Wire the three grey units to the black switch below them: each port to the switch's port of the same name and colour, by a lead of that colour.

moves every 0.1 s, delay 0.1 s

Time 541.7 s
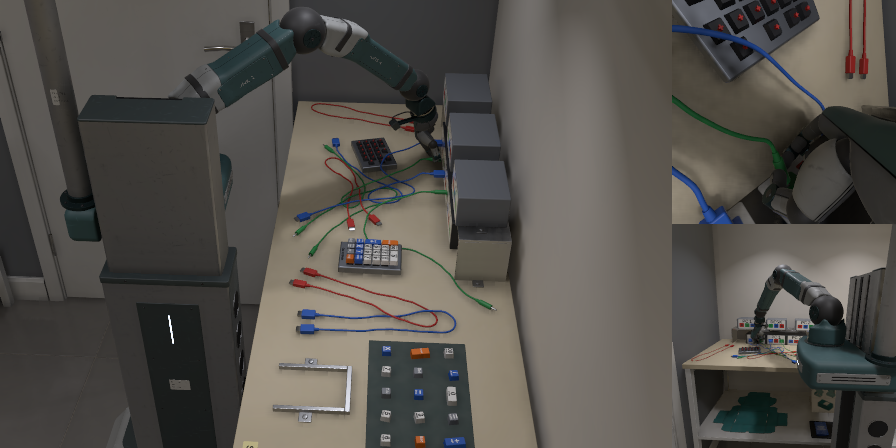C537 R569783703546578458494550586000t520535606i519554609m507545563e485677667

R508497498501501499500
R509497499
R510497498
R509497498500501500500
R511496498
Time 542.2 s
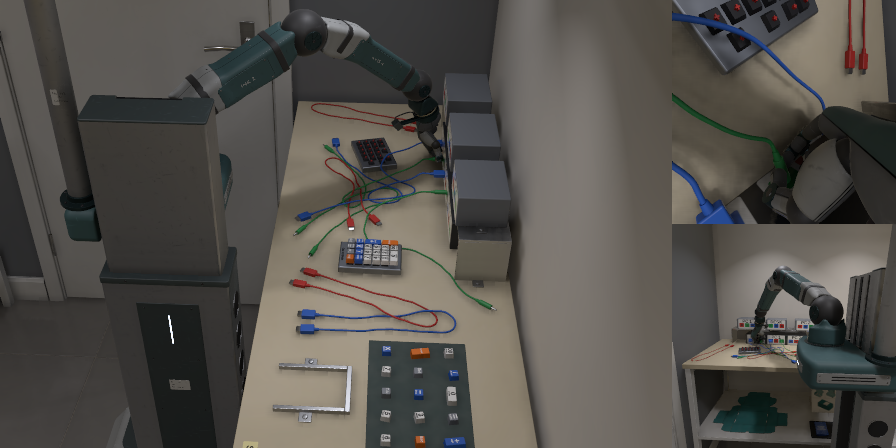C537 R570783703546578458495550586000t520535606i519554609m507545563e485678666

R512496498
hold
R510496498501501499500
hold
hold
R506497499
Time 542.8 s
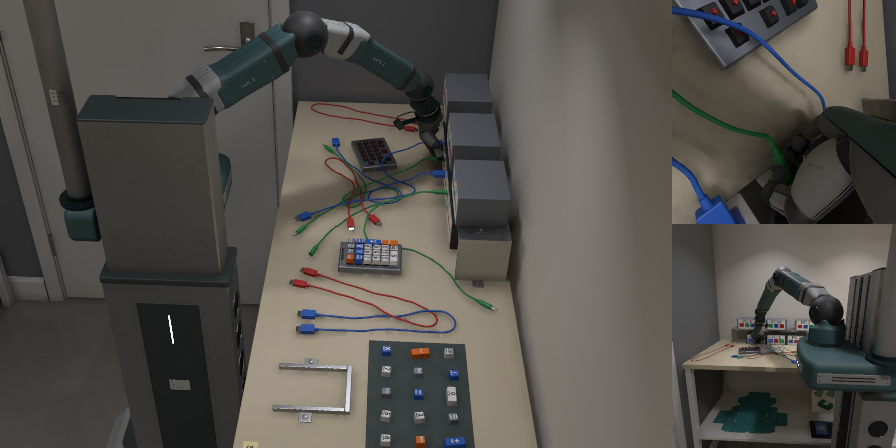C537 R571783703546578457495550586000t522536604i519555609m506545563e486679666

R502498500501500499500
R499500502
R497501502500499500500
R497501502
hold
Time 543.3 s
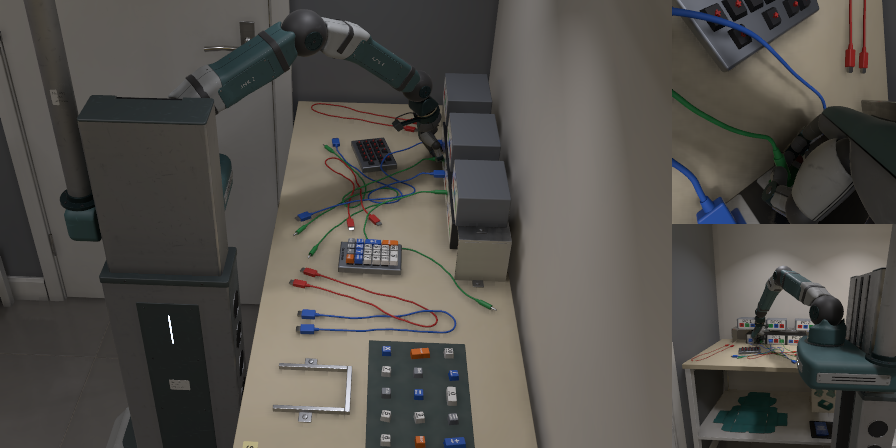C537 R570783703547578458495550586000t521536605i519554609m507545563e485678666

R498500502t500517490i505480485m500500499
Rt500517491i505481486
Rt500514492i504484489
Rt500505497i501494497m500500501
Rt500500499i500501500m500500501
Rt500497500i500503500
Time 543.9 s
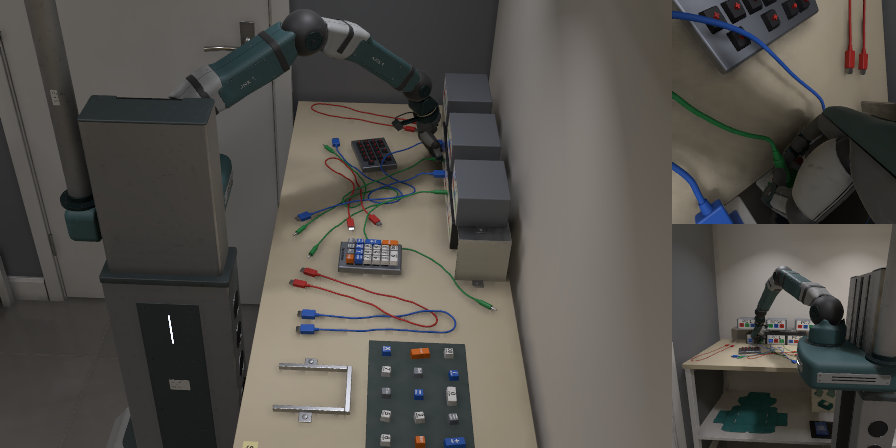C537 R570783703547578458495550587000t521535606i519554610m507545562e485678666

R499501500t500496500i500505499
Rt498490501i499513498m500499505
Rt497490501i499510498m500499506
R500500499t496494500i499506499m500500506
R500499499t498502500m500500506
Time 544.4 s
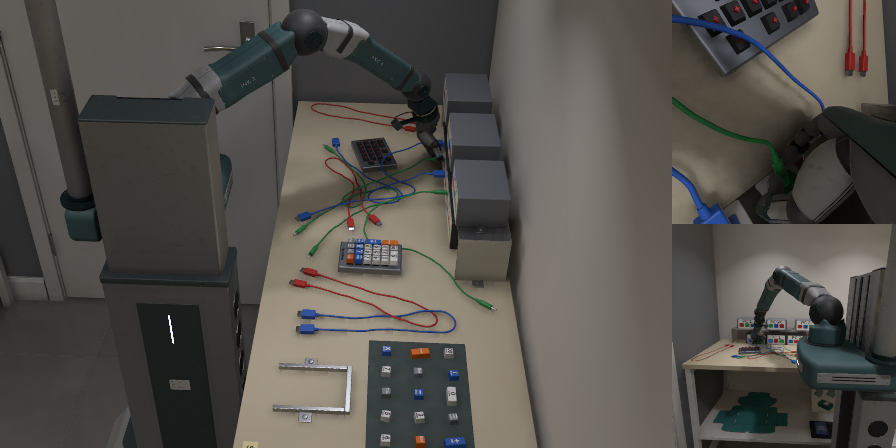C537 R570783704547578458495550586015t519525607i518566608m507544567e485678667

R496493500t500505499i500499500m500499505
R490486500t500504500m500499504
R484479501500499500500
R480476501500498500500
R481478501500498500500
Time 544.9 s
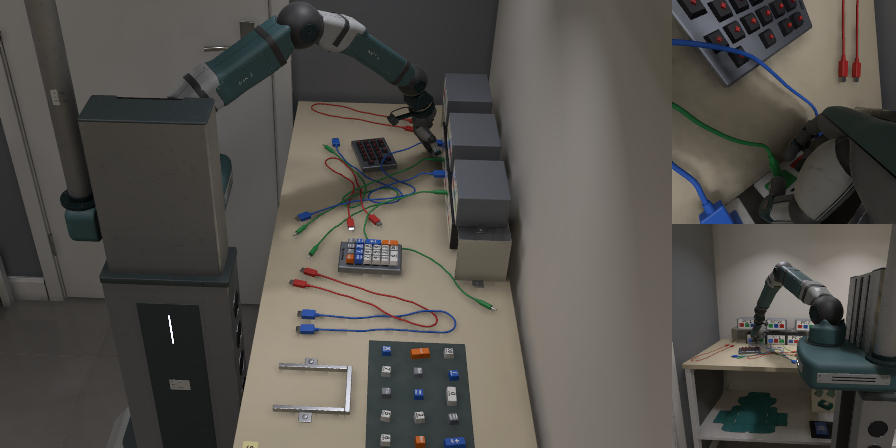C537 R566778704547578458494550587012t517527607i517566608m507543574e482673666

R484483501
R491491500
R497497500
hold
hold
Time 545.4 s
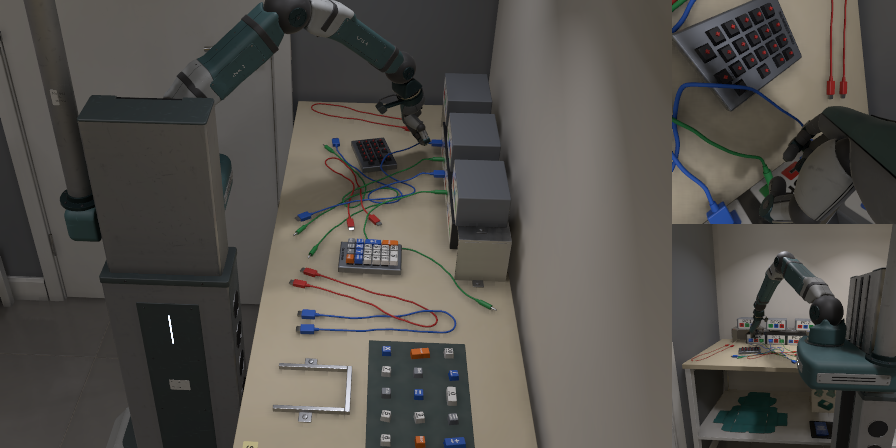C537 R560771704548578459493550586012t517528607i518566608m507543574e477665665

R496500496t500499500i500501500
R492500493
R490500491
R491500491
R495499494
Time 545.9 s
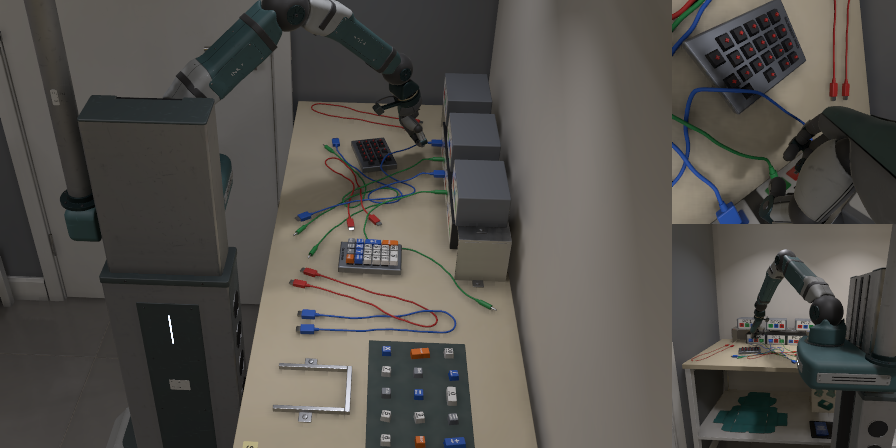C537 R557771701548578459493550586013t517527607i517567608m507543574e475662663

hold
R500500500
hold
B499500500
B492500500
B480500500
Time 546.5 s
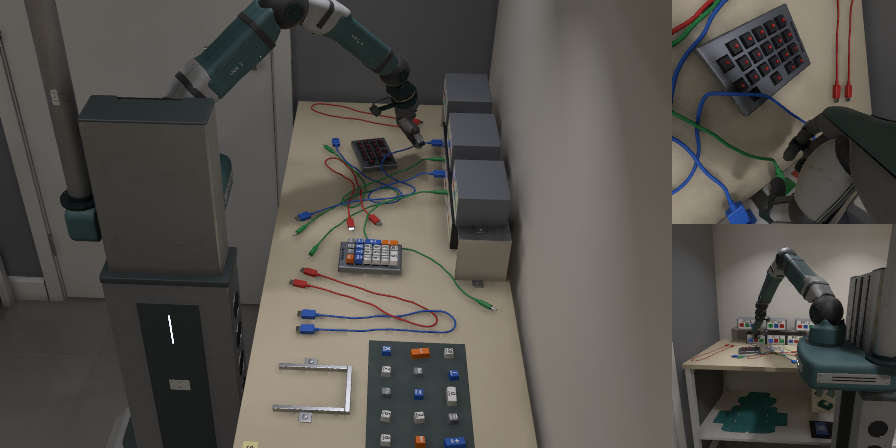C537 R556771700548578459493550586013t517527607i517567608m507543574e475661663

B465500500
B452500500
B443500500
B438500500
B437500499
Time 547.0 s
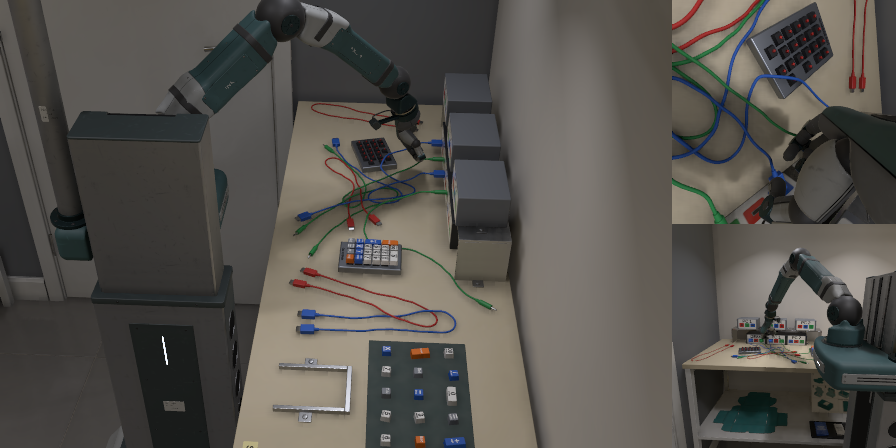C537 R555771682548578459493550586013t517527607i517567608m507543574e474661644

B439500499
B446500500
B455500500
B468500500
B483500500
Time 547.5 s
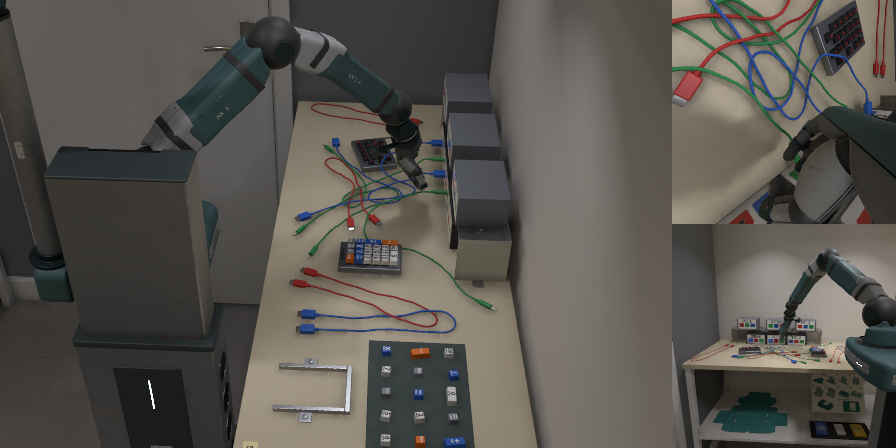C537 R553771652548578459493550586013t517527607i517567608m507543574e473661615

hold
hold
hold
hold
hold
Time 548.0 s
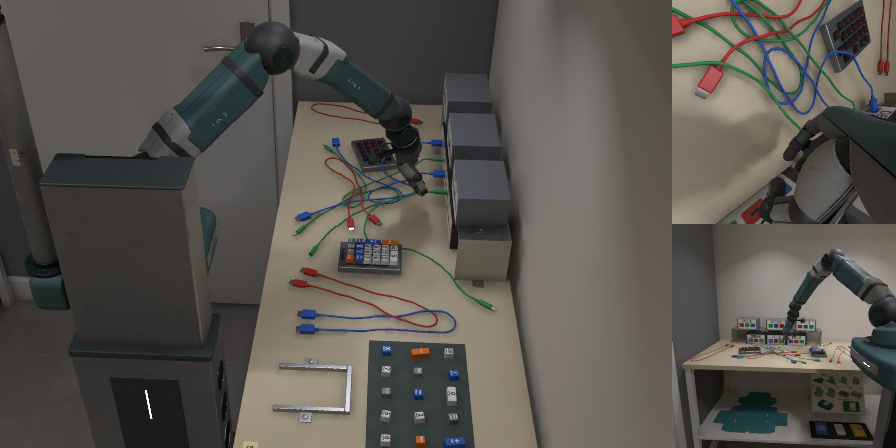C537 R553771648548578459493550586013t517527607i517567608m507543574e472661611

hold
R494493499502503499500
R487484496504507499500
R479472494507510498500
R473465493509513498500
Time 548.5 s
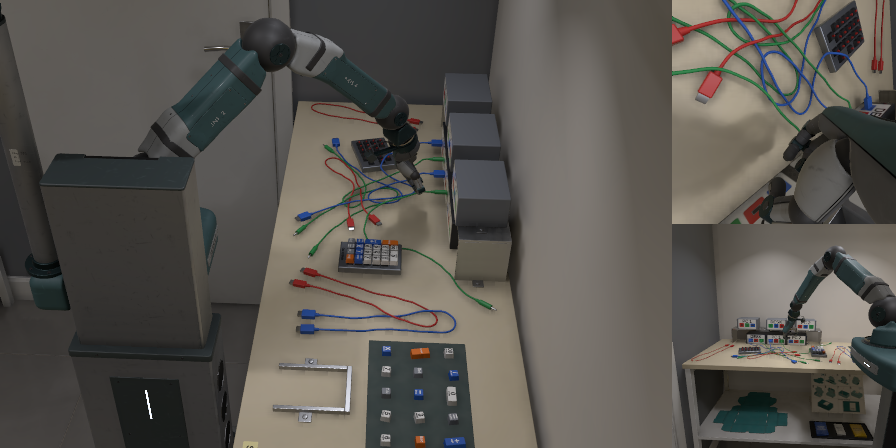C537 R551768648547578459497547588013t517527607i517567608m507543574e470658610

R467457492512517498500
R463452491514519498500
R460450490515519498500
R460450490516518499500
R461450490516518499500
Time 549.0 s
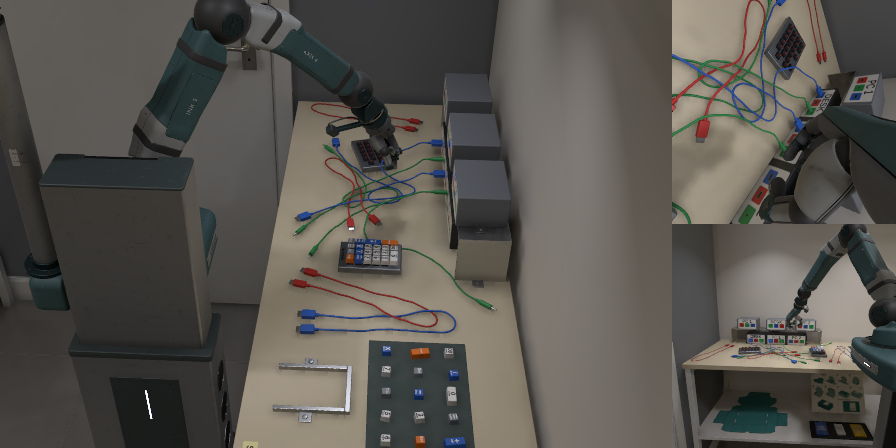C537 R531744643539586466528524593013t517527607i517567608m507543574e443636596

R462451487517518500500
R466458476515517500500
R473468463512517500500
R484482449506516500500
R493493440502515501500
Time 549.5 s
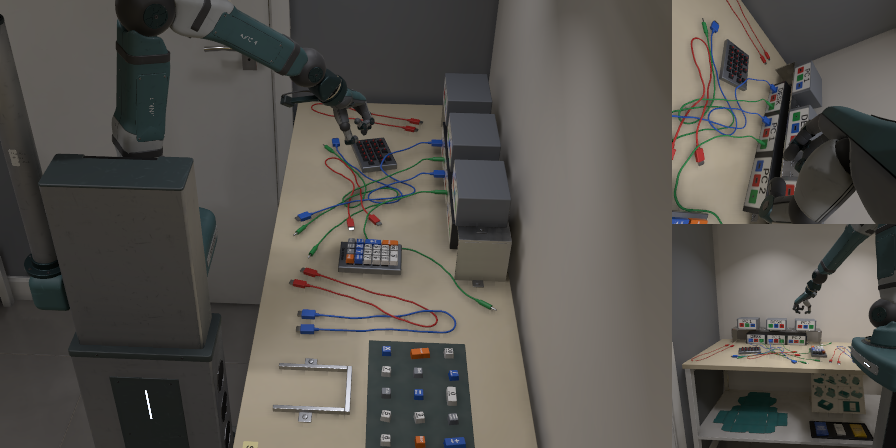C537 R514724632532592479556500583013t517527607i517567608m507543574e416629579

R498499436500515501500
R499501433499516501500
R499501432499517500500
R502502434499517500500
R516511443499515500500
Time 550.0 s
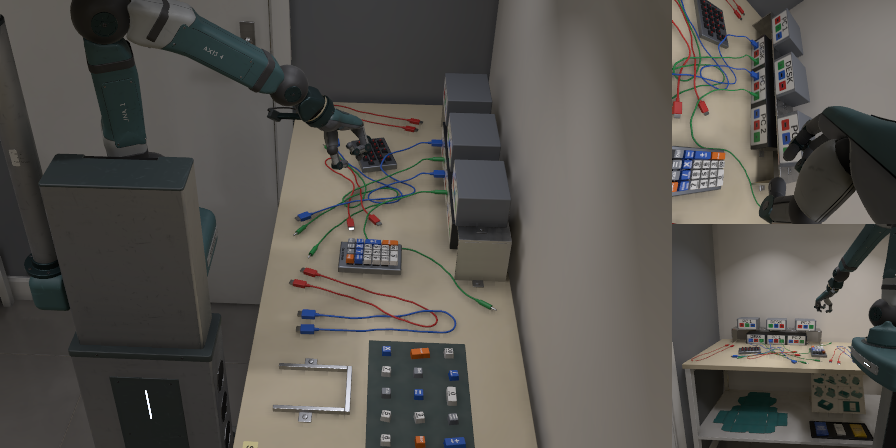C537 R511723600524593472577499564013t517527607i517567608m507543574e404630575

R533523455498512501500
R547532469499509501500
R553536478499506500500
R553537483499504500500
R554538486499503499500
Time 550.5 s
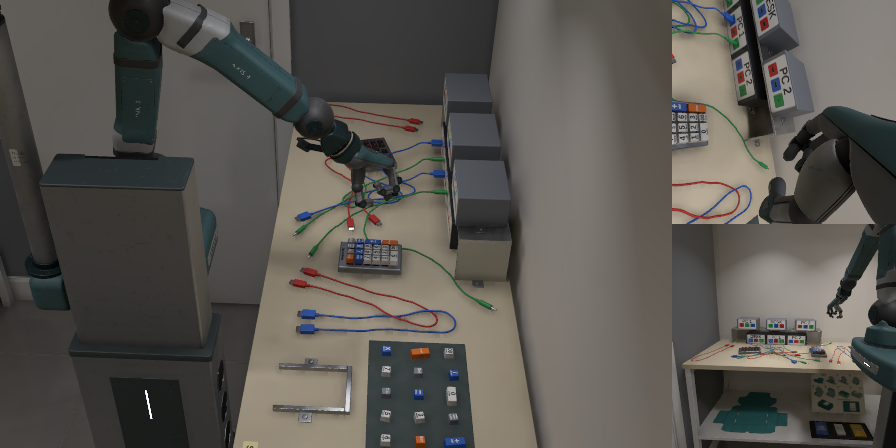C537 R529736584518593468587500550013t517527607i517567608m507543574e432631579

R554538487499503499500
R554538487
R554538487499502500500
R554539488499502500500
R554539488500502499500
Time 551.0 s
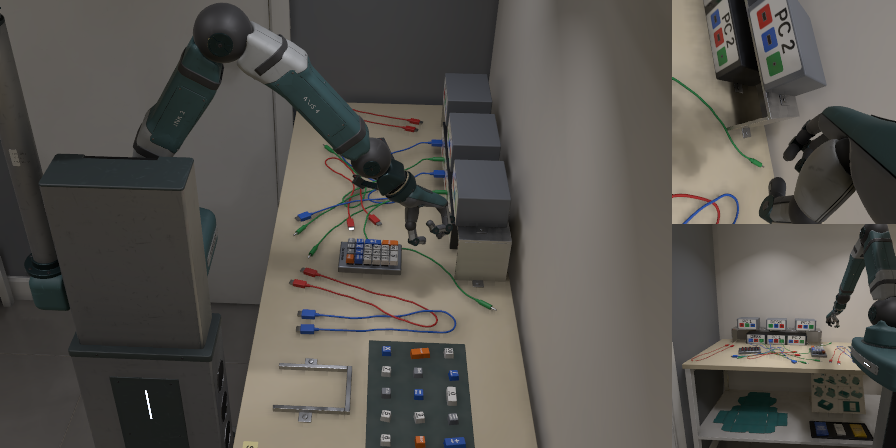C537 R553753578516593467589501546013t517527607i517567608m507543574e458641578

R553538489500502499500
R547537490
R538535491499501499500
R523532494
R510527498
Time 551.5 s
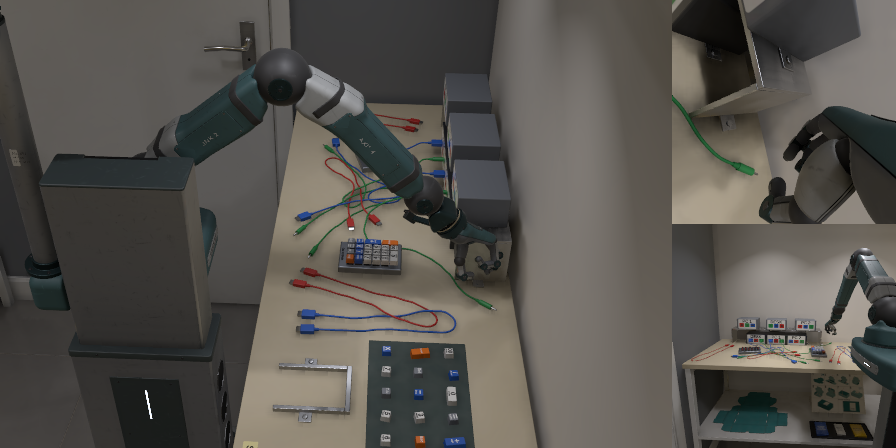C537 R577771573515593466591501542013t517527607i517567608m507543574e480660576

R503516500
hold
R500501500
hold
hold
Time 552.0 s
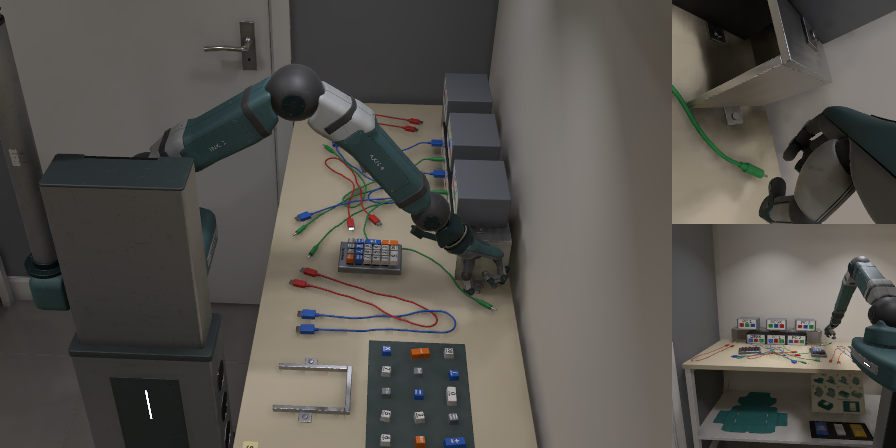C537 R580778572516593466591500542013t517527607i517567608m507543574e484666576

hold
R501509500
R503518499
R503522499
R502518499
